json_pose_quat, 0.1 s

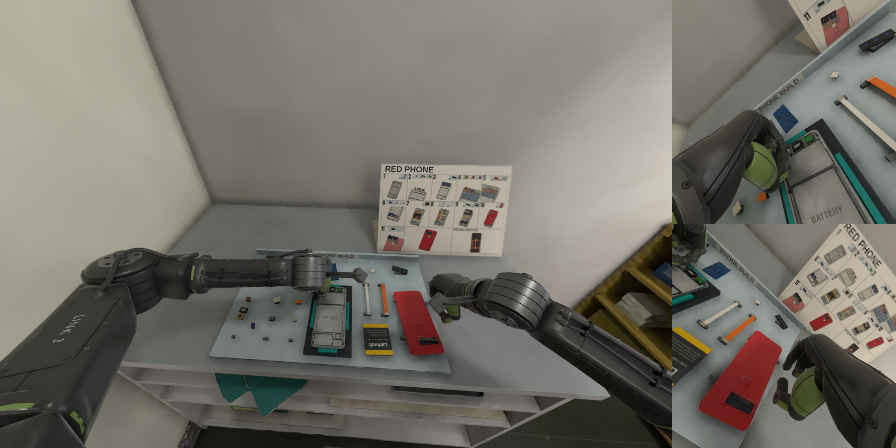R 425 -215 71, 1 1 -100, 99 14 1, 5, tips 17 33 106, 18 61 108, 6 44 75, -10 40 66, -21 39 60. L 494 66 26, 0 0 -100, -100 -2 0, 0, tips 17 -40 106, 19 -52 107, 6 -44 74, -10 -40 65, -22 -39 59. Base. Camera 108 5 558, 79 6 -61, 7 -100 0
{"right": {"position": [0.425, -0.215, 0.071], "rotation": [0.001, 0.655, 0.756, 0.005], "gripper": 0.005, "thumb": [0.017, 0.033, 0.106], "index": [0.018, 0.061, 0.108], "middle": [0.006, 0.044, 0.075], "ring": [-0.010, 0.040, 0.066], "little": [-0.021, 0.039, 0.060]}, "left": {"position": [0.494, 0.066, 0.026], "rotation": [0.001, -0.715, 0.699, -0.002], "gripper": 0.000, "thumb": [0.017, -0.040, 0.106], "index": [0.019, -0.052, 0.107], "middle": [0.006, -0.044, 0.074], "ring": [-0.010, -0.040, 0.065], "little": [-0.022, -0.039, 0.059]}, "base": [0.000, 0.000, 0.000]}

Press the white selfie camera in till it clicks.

{"right": {"thumb": [0.018, 0.033, 0.106], "index": [0.018, 0.062, 0.108], "middle": [0.006, 0.044, 0.074], "little": [-0.022, 0.039, 0.059]}, "left": {"position": [0.494, 0.066, 0.016], "rotation": [0.000, -0.715, 0.699, 0.000], "thumb": [0.018, -0.047, 0.102], "index": [0.020, -0.044, 0.103], "middle": [0.006, -0.044, 0.071], "ring": [-0.010, -0.040, 0.063], "little": [-0.021, -0.039, 0.056]}}
